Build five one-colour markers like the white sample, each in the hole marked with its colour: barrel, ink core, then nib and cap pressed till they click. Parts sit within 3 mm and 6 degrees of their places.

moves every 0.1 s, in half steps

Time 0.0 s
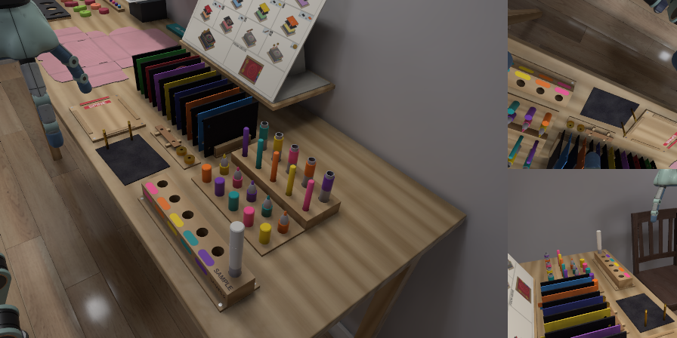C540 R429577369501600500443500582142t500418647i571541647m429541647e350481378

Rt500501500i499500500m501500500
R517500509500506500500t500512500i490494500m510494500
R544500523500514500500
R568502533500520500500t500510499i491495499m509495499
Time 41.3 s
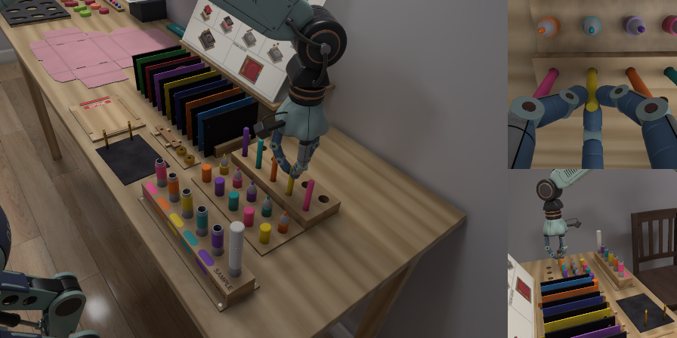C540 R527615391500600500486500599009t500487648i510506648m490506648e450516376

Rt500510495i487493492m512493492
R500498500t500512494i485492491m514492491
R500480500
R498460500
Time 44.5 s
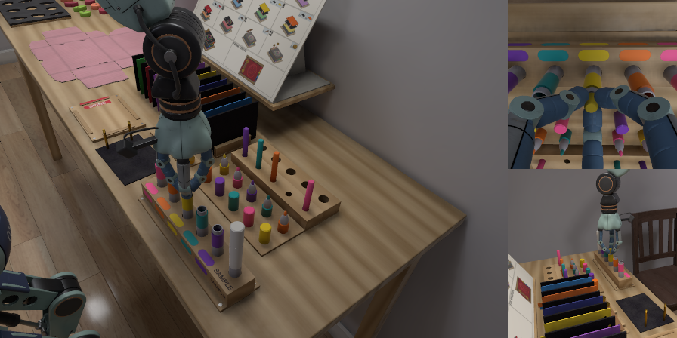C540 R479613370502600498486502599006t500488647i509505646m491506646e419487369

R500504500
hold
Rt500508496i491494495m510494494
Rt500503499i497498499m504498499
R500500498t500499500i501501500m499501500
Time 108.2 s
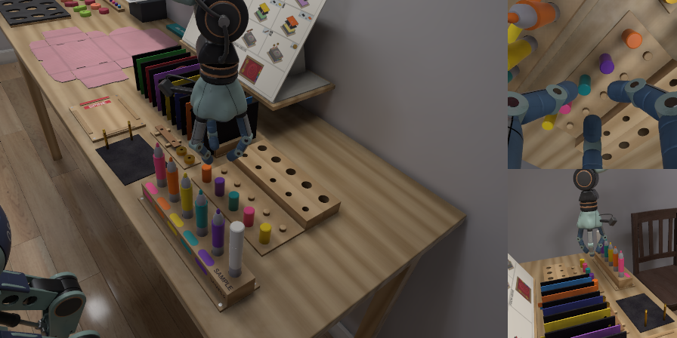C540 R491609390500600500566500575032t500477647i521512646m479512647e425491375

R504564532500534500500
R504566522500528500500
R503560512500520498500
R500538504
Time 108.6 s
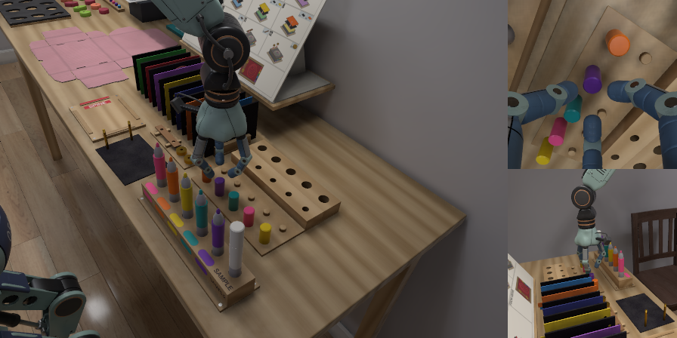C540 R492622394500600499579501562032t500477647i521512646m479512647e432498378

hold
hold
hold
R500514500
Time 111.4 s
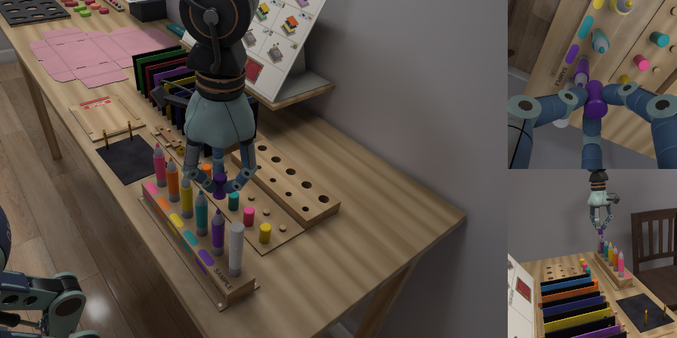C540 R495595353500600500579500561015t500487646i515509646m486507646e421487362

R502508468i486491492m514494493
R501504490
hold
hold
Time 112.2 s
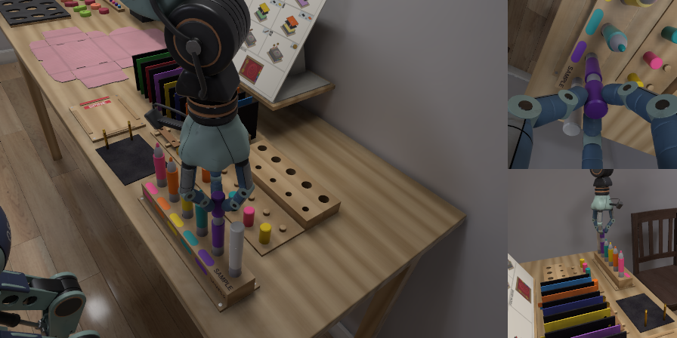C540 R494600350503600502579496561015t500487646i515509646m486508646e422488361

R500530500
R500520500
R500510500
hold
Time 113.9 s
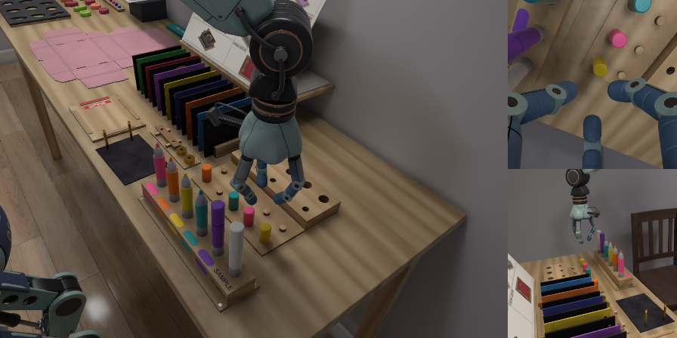C540 R513608364500600500579500561032t500476647i521512647m479512647e439501365

R515586511
R506568504500500500500
R500538500
R500512500
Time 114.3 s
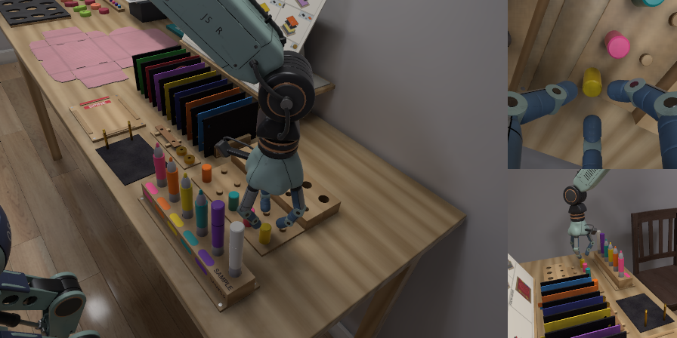C540 R515623365500600500579500561032t500476647i521512647m479512647e446508365

hold
hold
R500514500
R500528500
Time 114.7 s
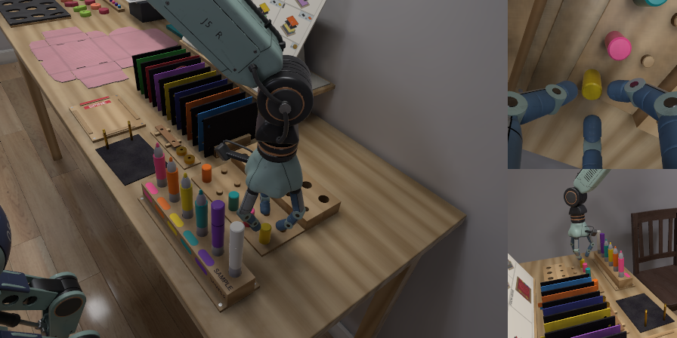C540 R515625365500600500579500561032t500476647i521512647m479512647e446509365

R500534500
R500532500t500505500i495498500m504498500
R500520500
R500510500t500505500i495497500m504497500
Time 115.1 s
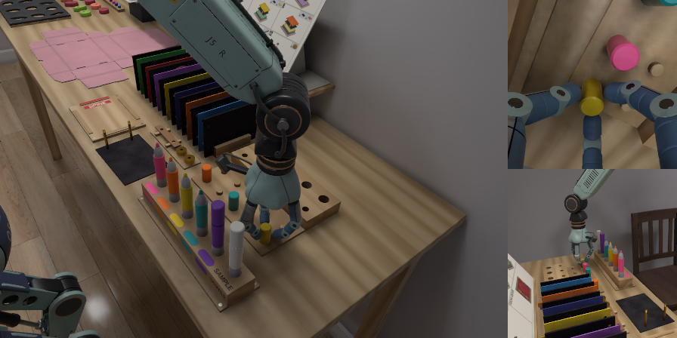C540 R515630365500600500579500561024t500480647i517510647m482511647e449512365

R500504500t500505500i495497500m505497500
Rt500505500i495497500
Rt500505500i495497500m505497500
Rt500502499i497498498m503498498
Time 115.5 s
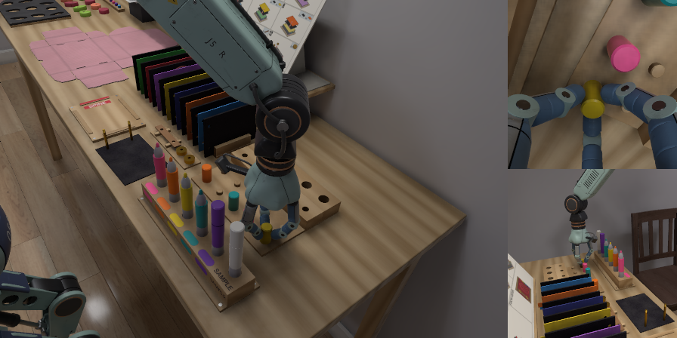C540 R515631365500600500579500561018t500484648i514509648m485509648e449512365

R500498498t500506497i492495495m508495496
R500478500t500510494i487492491m513493492
R498454500t500510495i488493493m512494494
R492424501t500507496i491495495m510495495
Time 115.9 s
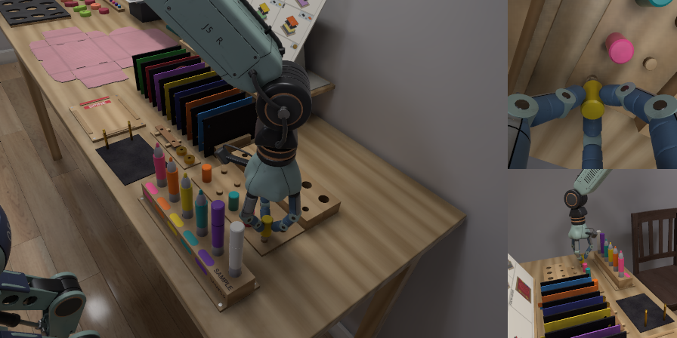C540 R515624365500600500579500561016t500485646i514508646m486508646e447510365

R484404501t500507497m509495495
R468398504i489494495m509494495
R452404507t500509496i488493494m511493494
R435416511t500510495i487493493m512492493
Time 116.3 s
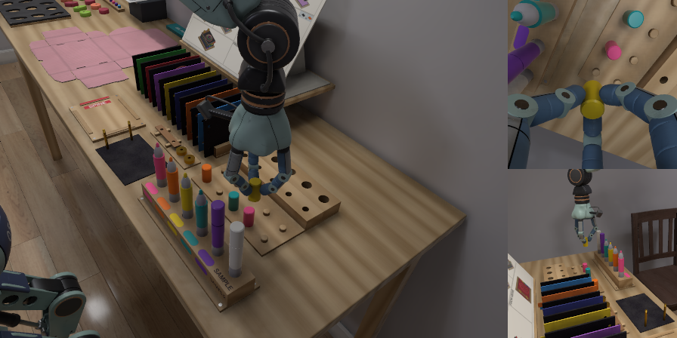C540 R507602366501600500579499561016t500484646i514508646m486508646e434497366

R417434514i486493492
R405456515
R399474515t500510495
R413494514
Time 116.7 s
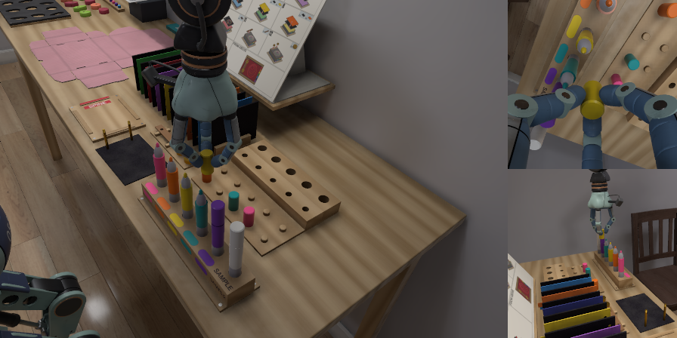C540 R486594369501600500579499561015t500485646i514508646m486508646e415485367

R433508511
R462510507t500509496i489494494m510493494
R488504501t500508496i490495495m509494495
Rt500507497i491495496m508495496
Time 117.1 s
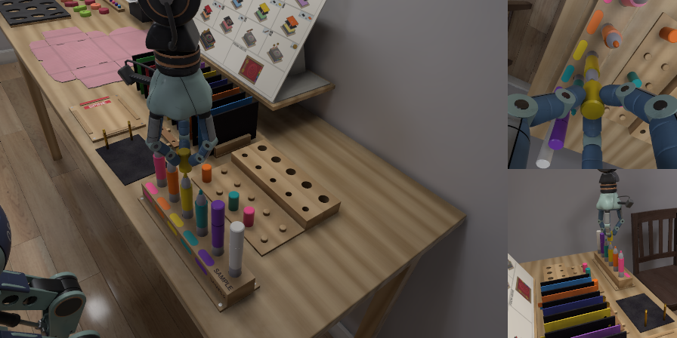C540 R479595370500600500579500561016t500485646i514508646m486508646e409482367

hold
R500502500
R498510500498500500500
R498522500
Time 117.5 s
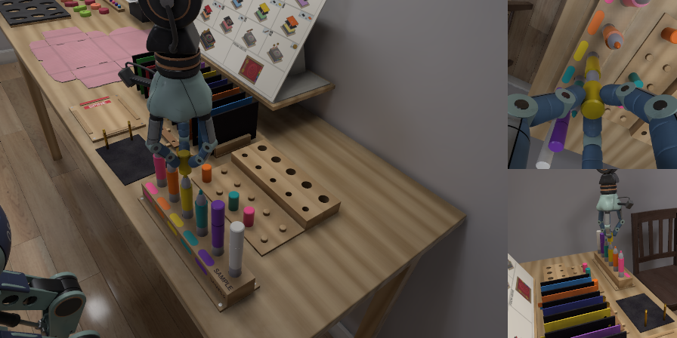C540 R479597370500600500579500561016t500484646i514508646m486508646e410482367

R498530500498500500500
R500532500
R500528500
R500520500
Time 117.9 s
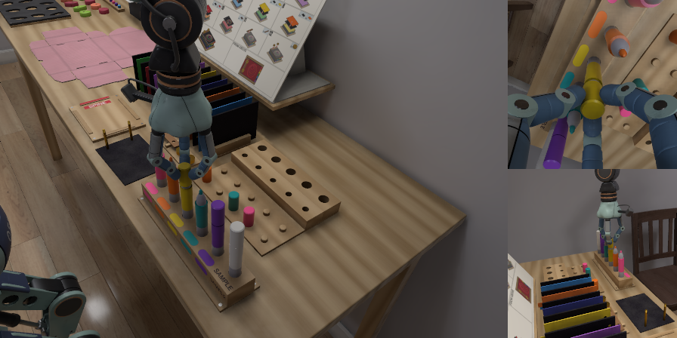C540 R479603370500600499579501561016t500484646i514508646m486508646e413484368

R500510500
R500504500
hold
hold
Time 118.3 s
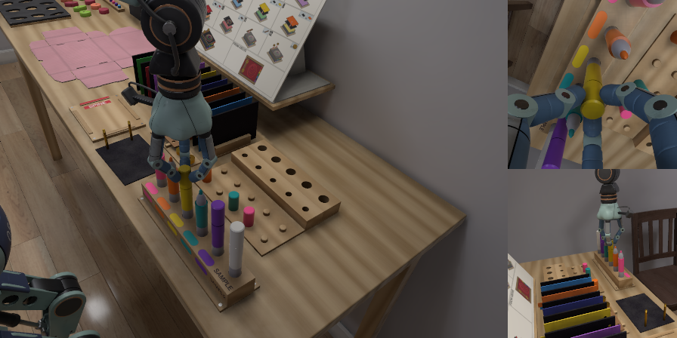C540 R479604370500600499579501561016t500484646i514508646m486508646e414484368

hold
Rt500505498i492496497m506495497
R500498500t500502499i497499499m502498499
R500496500t500499500i501501500m499501500
R502492502t500497500i503502500m497502500
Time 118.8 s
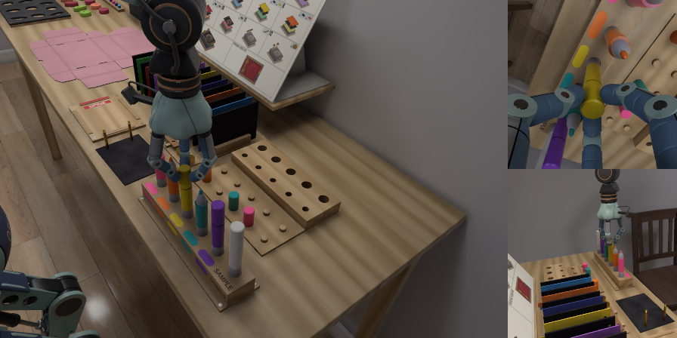C540 R479604370500600499579501561018t500483646i515509647m485509647e414484368

R509472507t500495500i504502500m496503500
R519454515t500493500i506503500m495503500
R544468531t500495500i504502500
R569498547
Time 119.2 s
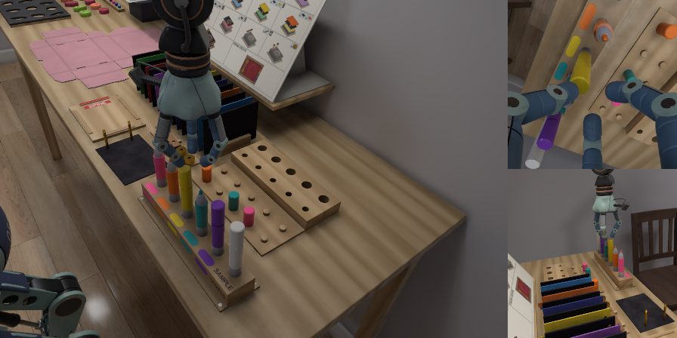C540 R484597374500600499579501561030t500477647i520511647m480512646e414484368

R574534551
R563562546502500500500
R544582531
R529592520
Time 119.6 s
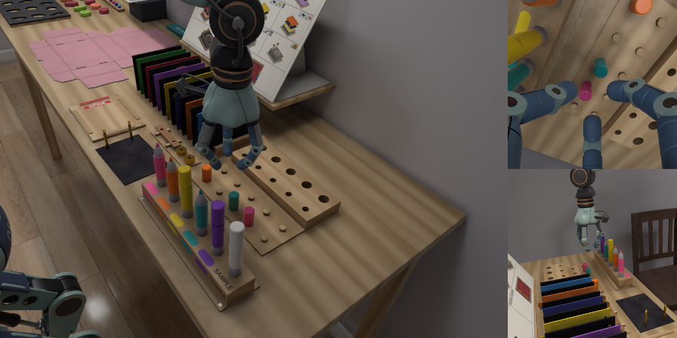C540 R497608383499600499579501561032t500476646i520512647m479512647e429494373

R517586511
R506568504
R500540500
hold
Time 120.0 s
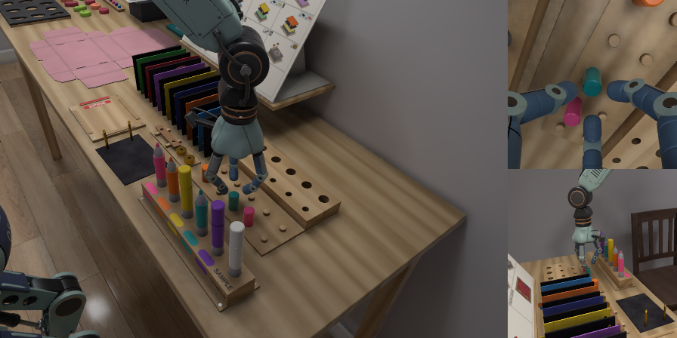C540 R500623385499600500579501561032t500476646i520512647m479512647e437501375

hold
hold
hold
R500516498
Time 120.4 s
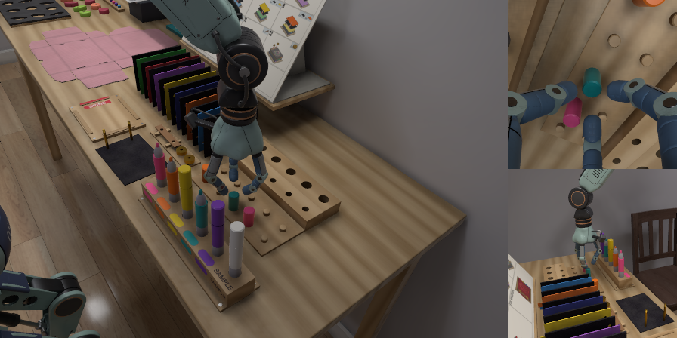C540 R500623385500600500579500561032t500476646i520512647m479512647e437501375

R500532498
R500536500
R500530500t500505500i495497500m504497500
R500520500
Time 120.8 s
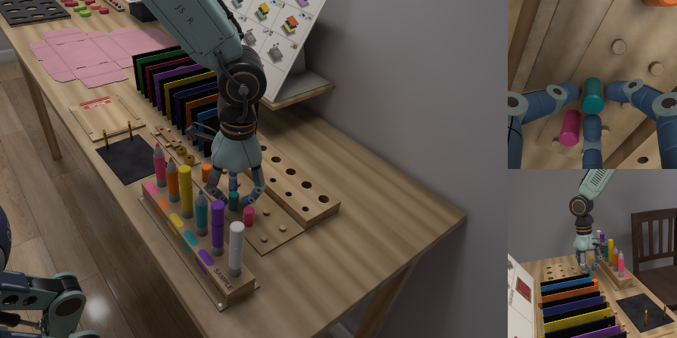C540 R499630384500600500579500561027t500478647i519511647m481511647e440504375

R500510500t500505500i495497500m504498500
R500504500t500505500i495497500m504498500
R500502500t500505500i495497500m504498500
Rt500501500i499499499m504498500
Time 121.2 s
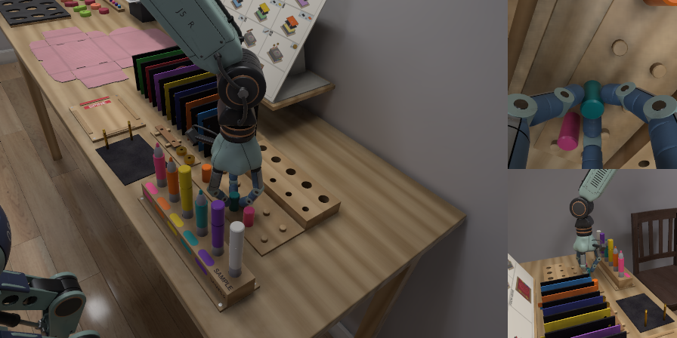C540 R500631384500600500579500561018t500483647i514508648m485509647e441505375

Rt500501499i497498498m502499499
R500498500t500505497i492495495m506496496
R500482500t500510496i487493494m510494494
R500460500t500509497i489494495
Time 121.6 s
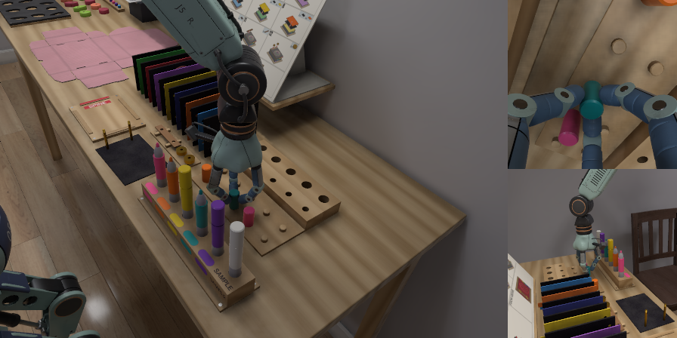C540 R500628384500600500579500561016t500484646i513508646m486508646e440504375

R498434496t500508497m509495496
R495414492
R491406485i490494495
R486404475t500509496i488493494m510494495
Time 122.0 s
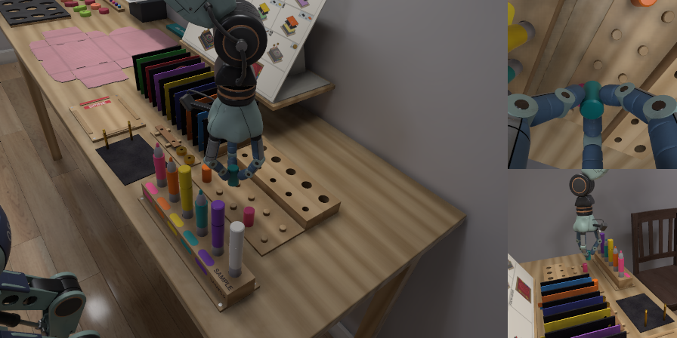C540 R498610382500600500579500561016t500484647i513508647m486508646e432496373

R479412461t500510495i487492493m511493494
R474426448t500511495i486491492m512492493
R467444432
R461464425
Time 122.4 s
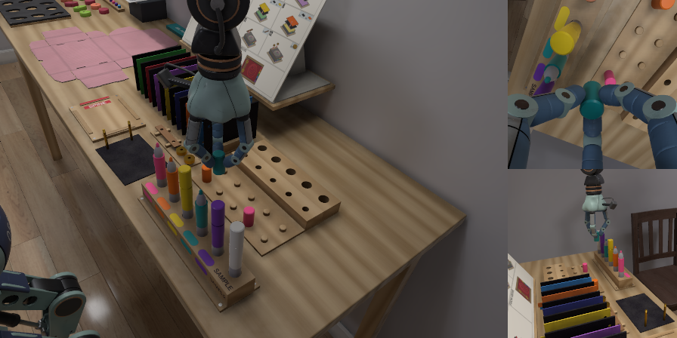C540 R492595369500600500579500561015t500484646i513507647m486508646e420487368

R465486432i486492492
R474504450
R486510473t500509496i488493494m510493495
R495504490t500507497i490494495m508495496
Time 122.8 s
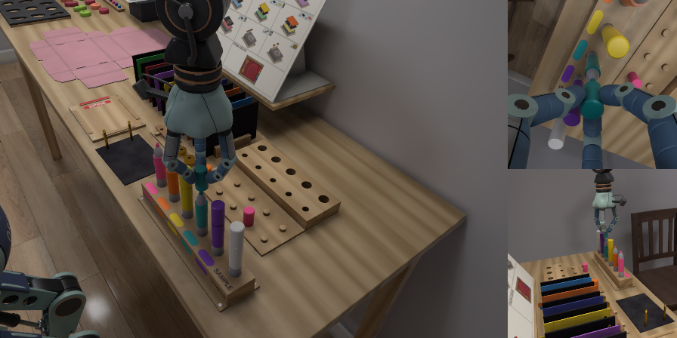C540 R487595360500600500579500561016t500484646i513508647m486508646e416484365

hold
hold
R500512502500500502500
R500524504500500504500
R500530502
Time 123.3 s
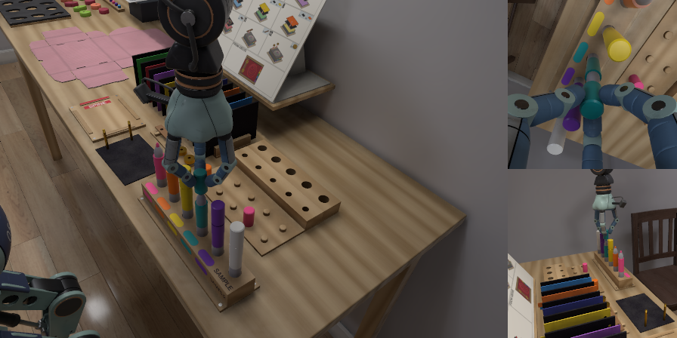C540 R487598361498600500579501561016t500484647i513508647m486508646e417485365

R500532500
R498528500
R498520500
R500510502
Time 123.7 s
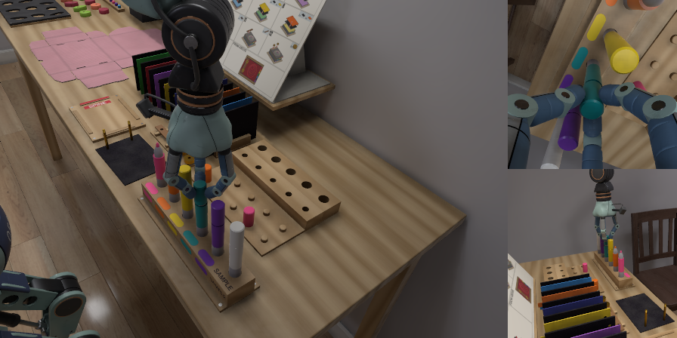C540 R487604360498600500579502561016t500484647i513508647m486508646e420487365

hold
R500500500
hold
Rt500506497i492496496m506496497
